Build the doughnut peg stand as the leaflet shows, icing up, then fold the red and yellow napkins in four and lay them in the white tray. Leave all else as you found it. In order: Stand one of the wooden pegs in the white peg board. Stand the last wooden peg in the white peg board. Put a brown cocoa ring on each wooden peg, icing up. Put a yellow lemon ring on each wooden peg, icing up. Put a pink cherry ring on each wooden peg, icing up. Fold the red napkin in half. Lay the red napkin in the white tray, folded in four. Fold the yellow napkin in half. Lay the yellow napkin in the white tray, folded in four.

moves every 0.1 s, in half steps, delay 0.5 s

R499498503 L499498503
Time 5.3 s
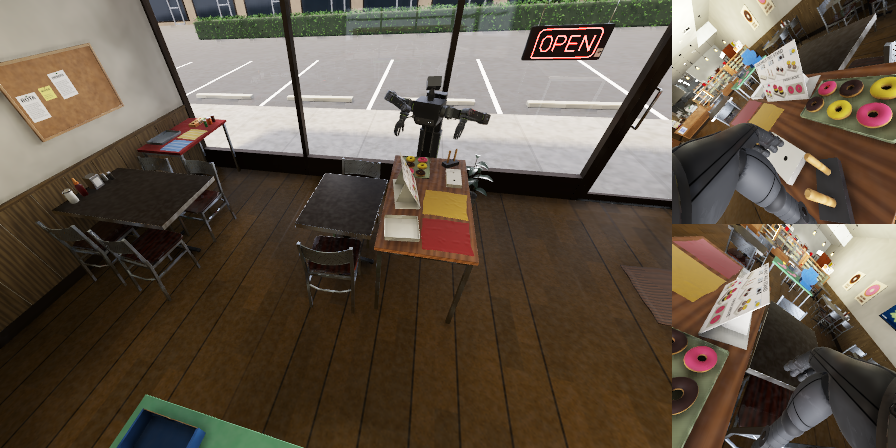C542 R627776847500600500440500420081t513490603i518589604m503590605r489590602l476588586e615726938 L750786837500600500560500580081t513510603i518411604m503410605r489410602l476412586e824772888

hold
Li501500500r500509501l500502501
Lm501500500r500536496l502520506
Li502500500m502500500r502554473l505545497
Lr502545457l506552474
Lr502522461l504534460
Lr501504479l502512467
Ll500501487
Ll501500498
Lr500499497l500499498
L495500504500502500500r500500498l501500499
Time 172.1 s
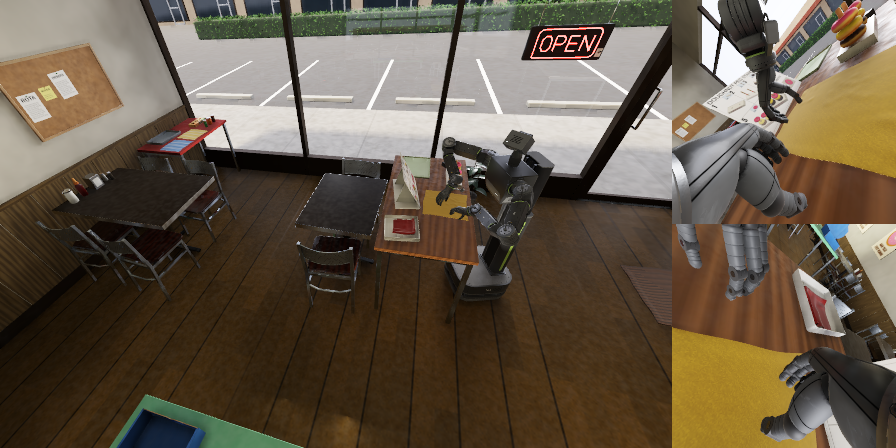C542 R687836669508597524415519451047t513509604i518569605m504569605r490569602l477571591e699755736 L699836629484596522552527419047t513491604i518431605m503431605r489431602l477429592e725787525

B460499463
B471499473
B482499483
hold
hold
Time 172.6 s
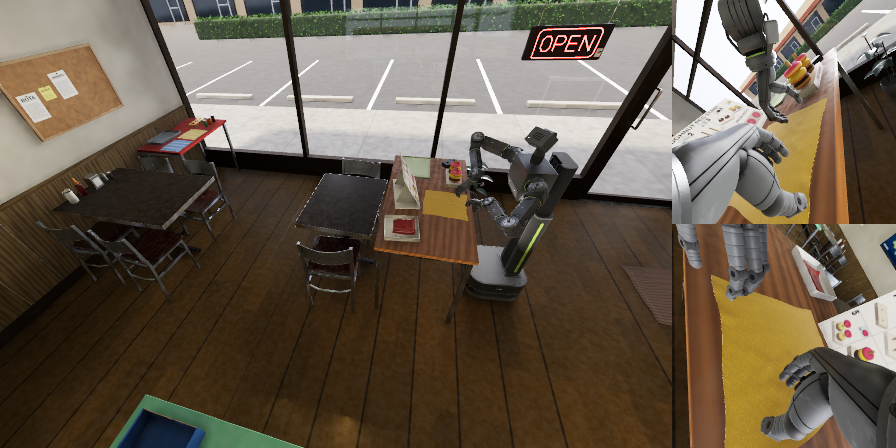C542 R729836688513597522407519470047t513509604i518569605m504569605r490569602l477571591e756755752 L732836646488596525534527410047t513491604i518431605m503431605r489431602l477429592e735787540

B500500500
L497498499
L492494495496496500500
L469490491491488499500e487474505
L436484484486478497500e478454510
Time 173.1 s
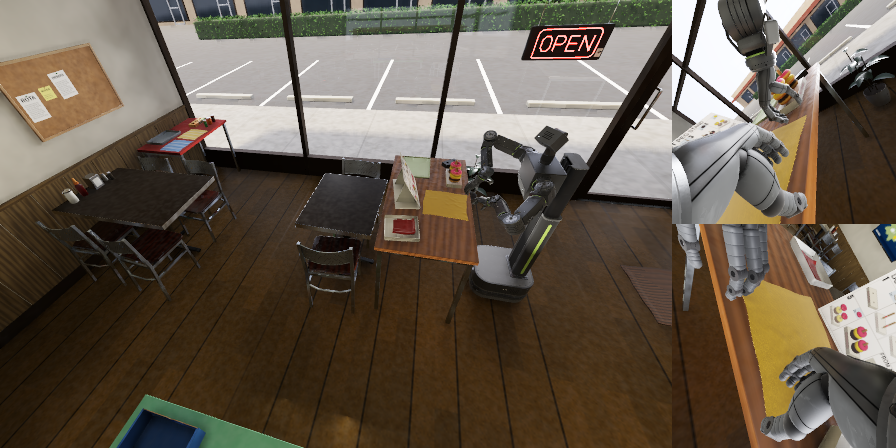C542 R744836693514597521405519476047t513509604i518569605m504569605r490569602l477571591e780755754 L743836651490596525527527408047t513491604i518431605m503431605r489431602l477429592e740787545

L406470478481468495500e472432511
L385452469478458493500e472414511
L374428461477448492500e476400509
Re500502500 L373406453479442491500e484386508
L379384448483438489500e494376507
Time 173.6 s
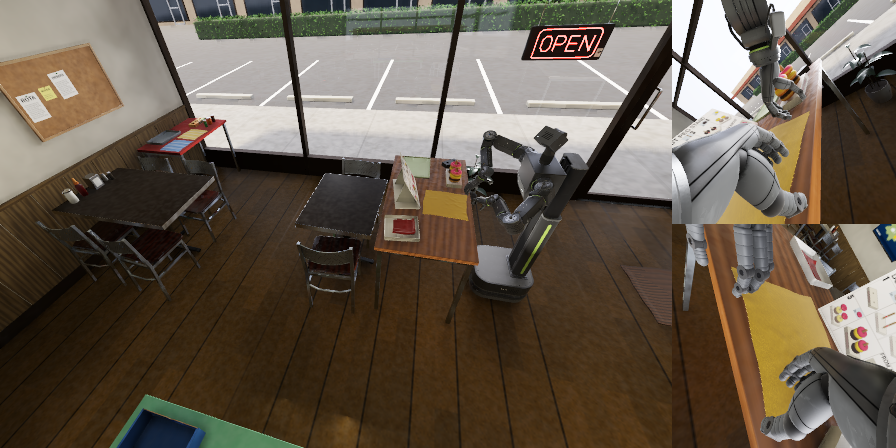C542 R744836693514597521405519477047t513509604i518569605m504569605r490569602l477571591e780755754 L740835650490597522531524408047t513491604i518431605m503431605r489431602l477429592e739785545

L394368447488436490500e504378505
L413362448492438490500e513386501
L436364452496444491500e522396500
L456380459501454491500e523414500
L473402470502464495500e522434500
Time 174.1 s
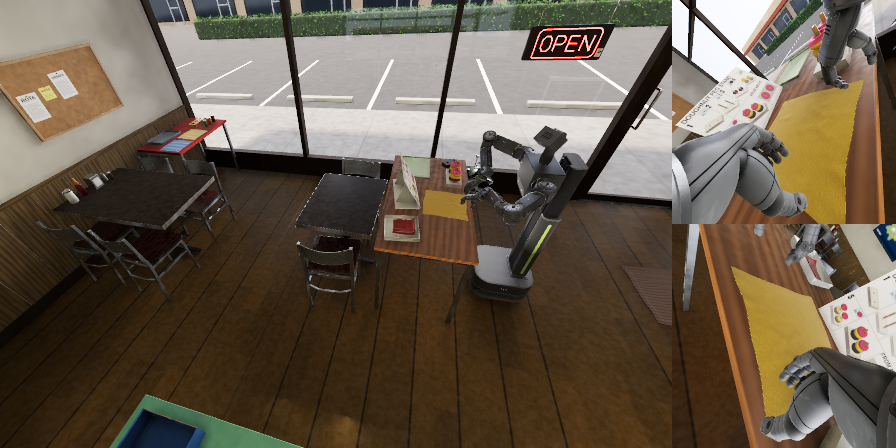C542 R744836693514597521405519477047t513509604i518569605m504569605r490569602l477571591e780755754 L715823642492600505561509421047t513491604i518431605m503431605r489431602l477429592e735768547

L486434480503476497500e515458501
L494464490
hold
hold
hold
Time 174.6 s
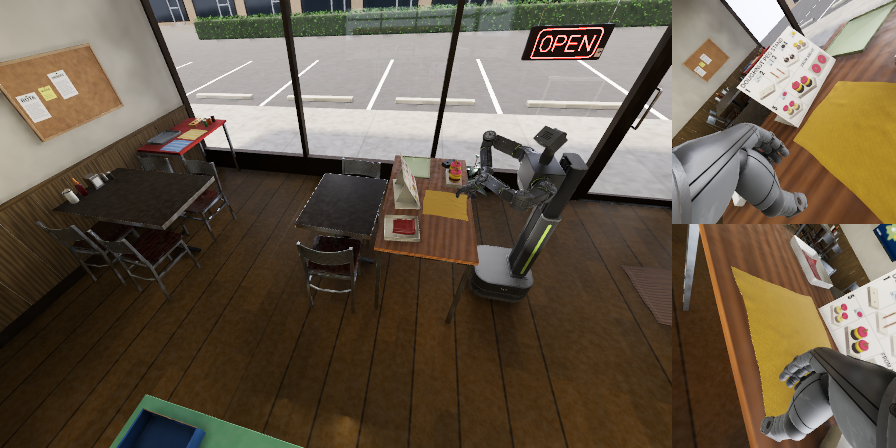C542 R744836693514597521405519477047t513509604i518569605m504569605r490569602l477571591e780755754 L700797632499600499587501451047t513491604i518431605m503431605r489431602l477429592e737745547

R492498507499504503500 L501506504
R480498514497506503500 L498516507
R458498529494514507500 L491536516
R439496541491520510500 L482558526
R425496550489524511500e518502512 L474580538
R420496554490524512500e511502506 L470596544
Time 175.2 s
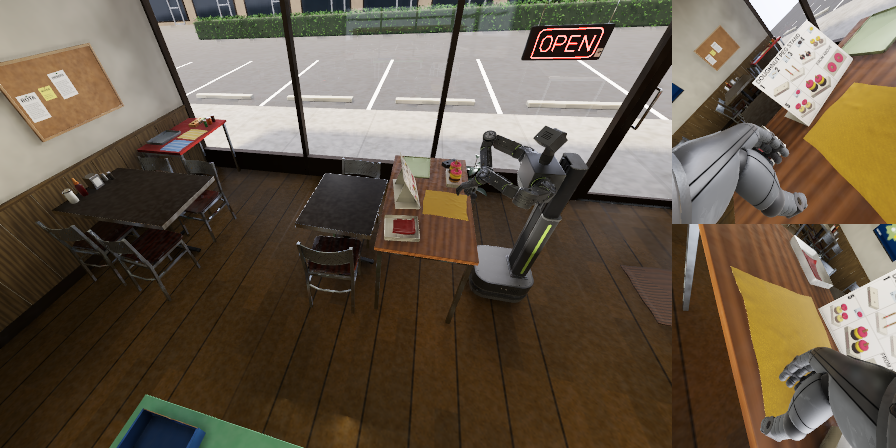C542 R744836693514597521405519477047t513509604i518569605m504569605r490569602l477571591e780755754 L698790630500600500591500458047t513491604i518431605m503431605r489431602l477429592e740740546

R422496554490524512500 L467604547500500500500
R425496550490524512500 L467608549
R425496550490524512500 L467610549e458550570
R423496551490524512500 L467608547e463554570
R421494552490524512500 L470600544e468552568
